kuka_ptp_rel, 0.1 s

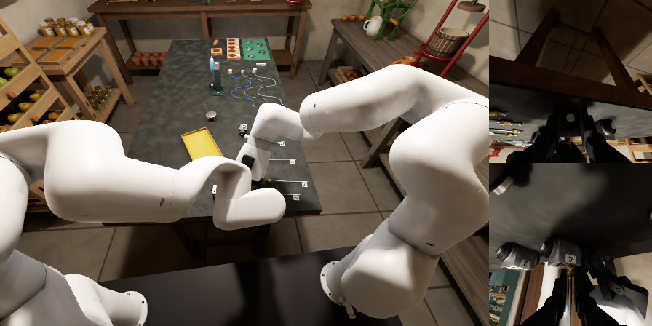R joints 38 6 -14 125 39 77 43, 347 -52 67, -54 41 -74, -61 -79 0, 10. L joints 50 5 19 132 -44 50 -65, 306 -53 30, 48 14 -86, -26 96 0, 26. Camera -27 -10 661, 63 -8 -77, -13 -99 0

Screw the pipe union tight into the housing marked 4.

R: PTP_REL {A1 0.07, A2 1.92, A3 0.34, A4 -2.63, A5 -1.81, A6 2.33, A7 -1.49}
R: GRIP(20.4)
L: PTP_REL {A1 -0.04, A2 -0.01, A3 -0.03, A4 0.04, A5 0.00, A6 -0.08, A7 -0.05}
L: GRIP(0.0)
